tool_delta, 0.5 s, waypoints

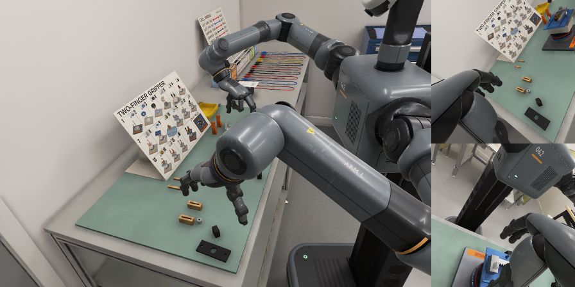R 50 472 905, 0 100 -4, 80 -2 -60, 84, tips 17 -5 123, 28 93 125, 6 98 124, -13 40 67. L -30 408 398, 0 100 0, 65 0 -76, 96, tips 17 22 117, 30 -115 118, 6 -116 119, -19 -116 116. Base. Camera 660, -5 55 83, 100 9 0

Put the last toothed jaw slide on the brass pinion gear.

R566456516500501539454t500525500i498481500m500477500r500500499 L501500500500500500500t500500500i500500500m500500500r500500500 B500500500
